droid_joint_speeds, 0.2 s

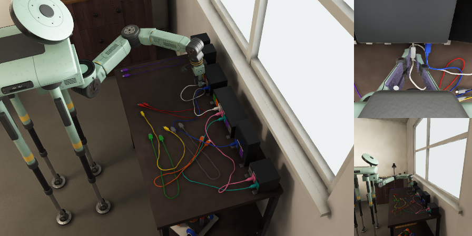R joints -40 98 82 91 87 93 131, 798 -54 66, 12 -1 -99, -4 -100 1, 11. Torso joints 541. Base. Camera 264 -1367 1483, 19 61 -77, 95 -32 -3

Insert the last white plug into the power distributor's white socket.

[0.08, 0.01, 0.03, -0.13, 0.04, -0.01, 0.06, 1.00, 0.000, 0.000, 0.000, 0.00]
